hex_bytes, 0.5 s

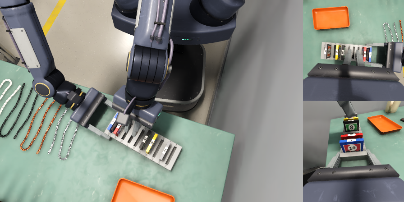R -125 682 167, 78 45 -44, -49 0 -87, 77. L -59 591 130, -21 90 -38, -87 0 48, 13. Camera 1501, -1 94 34, 100 1 0

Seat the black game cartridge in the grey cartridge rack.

8008007FF80080080063D75565C95B7FD7F8802E26
